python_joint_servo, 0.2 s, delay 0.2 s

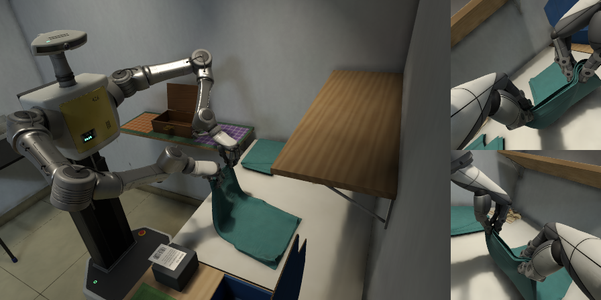R joints 76 35 -96 106 18 -42 103, 623 103 185, 3 34 -94, 89 43 18, 1, tips 16 38 135, 25 54 136, 8 56 138, -11 52 132. L joints 80 69 -110 122 18 -49 104, 626 229 185, 10 -3 -100, -99 10 -10, 0, tips 17 -42 134, 26 -55 136, 5 -54 137, -12 -52 132. Torso joints 767. Base. Camera 1161 -689 904, -44 73 -52, 88 46 -10
right.servo_j([1.319, 0.613, -1.676, 1.843, 0.319, -0.728, 1.798])
right.gripper.move(0.001)
right.move_thumb(0.016, 0.038, 0.135)
right.move_index(0.025, 0.054, 0.136)
right.move_middle(0.008, 0.056, 0.138)
right.move_ring(-0.011, 0.052, 0.132)
left.servo_j([1.388, 1.202, -1.923, 2.132, 0.314, -0.854, 1.815])
left.gripper.move(0.000)
left.move_thumb(0.017, -0.042, 0.134)
left.move_index(0.026, -0.055, 0.136)
left.move_middle(0.005, -0.054, 0.137)
left.move_ring(-0.012, -0.052, 0.132)
torso.move(0.767)
base.move(0.000, 0.000, 0.000)

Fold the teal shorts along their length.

right.servo_j([1.328, 0.616, -1.675, 1.831, 0.342, -0.710, 1.788])
right.gripper.move(0.000)
right.move_thumb(0.022, 0.081, 0.113)
right.move_index(0.019, 0.030, 0.124)
right.move_middle(0.005, 0.039, 0.129)
left.servo_j([1.401, 1.197, -1.923, 2.119, 0.344, -0.842, 1.800])
left.move_thumb(0.022, -0.082, 0.113)
left.move_index(0.018, -0.030, 0.123)
left.move_middle(0.005, -0.039, 0.128)
